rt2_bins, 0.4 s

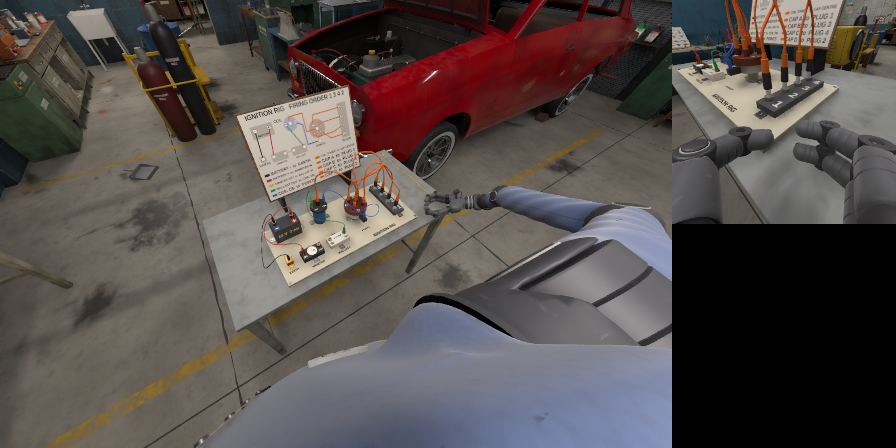R 624 -772 884, 61 71 -36, 74 -67 -8, 23, tips 0 -23 159, 15 22 160, -15 22 160. Base. Camera 121 -44 1722, 56 -26 -79, -43 -90 -1

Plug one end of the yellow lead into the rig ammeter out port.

0 138 104 125 112 148 131 216 128 128 128 128 128 128 128 128 128 128 128 128
